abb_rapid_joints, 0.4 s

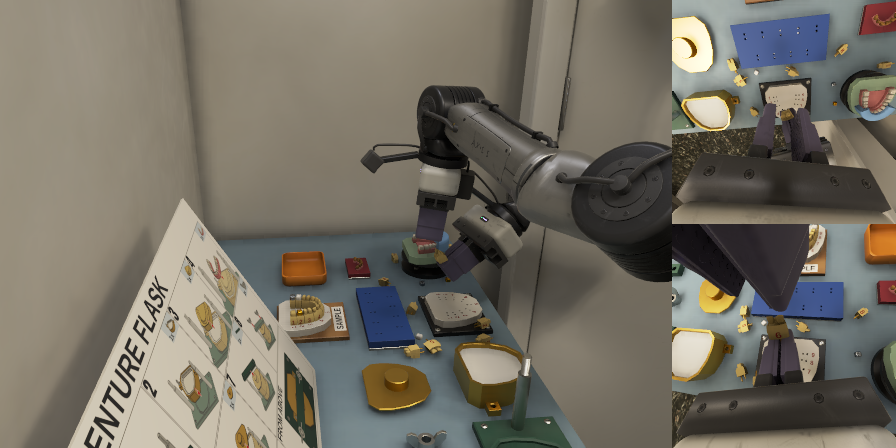R joints -5 -7 -9 98 18 -47 -32, 483 -60 88, 68 42 -60, 52 -85 0, 1. L joints 44 3 -61 79 34 -96 60, 516 -41 161, 11 0 -99, 4 -100 0, 21. Torso joints 458. Base. Camera 474 751 501, 21 -90 -39, -97 -22 -1
T_ROB_R: MoveAbsJ [-4.5,-7.1,-9.3,98.5,18.1,-47.1,-32.4], vmax, fine, tool0;
T_ROB_R: g_MoveTo 0.8;
T_ROB_L: MoveAbsJ [43.9,2.9,-60.8,78.5,33.5,-95.7,60.1], vmax, fine, tool0;
T_ROB_L: g_MoveTo 21.1;
Set_torso [457.7];
Set_base [0.0,0.0,0.0];

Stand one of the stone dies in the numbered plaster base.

T_ROB_R: MoveAbsJ [-4.8,-7.6,-9.1,98.3,18.6,-46.0,-33.6], vmax, fine, tool0;
T_ROB_R: g_MoveTo 0.0;
T_ROB_L: MoveAbsJ [43.8,2.9,-60.9,78.7,32.7,-96.0,61.5], vmax, fine, tool0;
